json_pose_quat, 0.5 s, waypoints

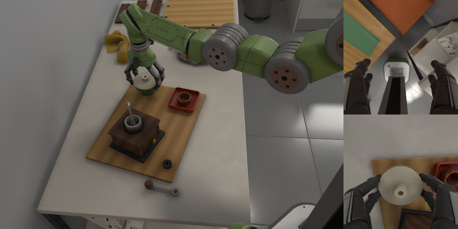R 272 -755 74, 0 0 -100, -54 84 0, 78, tips 18 -47 147, 18 47 147, -18 47 147, -18 -48 147. L 513 -58 146, 0 0 -100, 0 -100 0, 126, tips 18 74 147, 18 -74 147, -18 -74 147, -18 74 147. Base. Camera 644 -6 832, -35 -56 -76, -80 59 -7
{"right": {"position": [0.272, -0.755, 0.074], "rotation": [0.000, 0.281, -0.960, 0.000], "gripper": 0.078, "thumb": [0.018, -0.047, 0.147], "index": [0.018, 0.047, 0.147], "middle": [-0.018, 0.047, 0.147], "ring": [-0.018, -0.048, 0.147]}, "left": {"position": [0.513, -0.058, 0.146], "rotation": [0.000, -1.000, -0.001, 0.000], "gripper": 0.126, "thumb": [0.018, 0.074, 0.147], "index": [0.018, -0.074, 0.147], "middle": [-0.018, -0.074, 0.147], "ring": [-0.018, 0.074, 0.147]}, "base": [0.000, 0.000, 0.000]}

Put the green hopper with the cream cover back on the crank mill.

{"right": {"position": [0.313, -0.710, 0.177], "rotation": [0.001, 0.281, -0.960, 0.000], "gripper": 0.062, "thumb": [0.018, -0.037, 0.147], "index": [0.018, 0.031, 0.146], "middle": [-0.018, 0.029, 0.146], "ring": [-0.018, -0.030, 0.146]}, "left": {"position": [0.512, -0.057, 0.146], "rotation": [-0.001, -1.000, -0.001, 0.000]}}
